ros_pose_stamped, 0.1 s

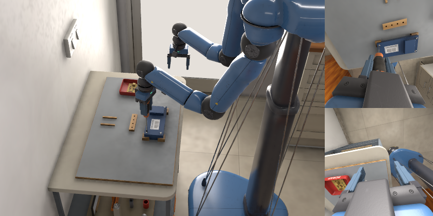R 312 -453 102, 0 0 -100, -100 8 0, 86. L 461 -8 190, 0 0 -100, -46 -89 0, 33. Base. Camera 377 1392 1468, 1 -74 -67, -100 -1 0
right_pose: {position: {x: 0.3116, y: -0.4531, z: 0.1018}, orientation: {x: -0.677, y: 0.736, z: 0.000, w: 0.000}}
right_gripper: {position: 0.0863}
left_pose: {position: {x: 0.4608, y: -0.0084, z: 0.1899}, orientation: {x: -0.972, y: 0.236, z: 0.001, w: 0.001}}
left_gripper: {position: 0.0326}
base: {forward: 0.0000, left: 0.0000, turn_left: 0.000}

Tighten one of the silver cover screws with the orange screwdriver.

right_pose: {position: {x: 0.3121, y: -0.4534, z: 0.1018}, orientation: {x: -0.677, y: 0.736, z: 0.001, w: 0.001}}
left_pose: {position: {x: 0.4617, y: -0.0077, z: 0.1876}, orientation: {x: -0.881, y: 0.473, z: 0.001, w: 0.001}}
left_gripper: {position: 0.0000}
base: {forward: 0.0002, left: -0.0002, turn_left: 0.000}
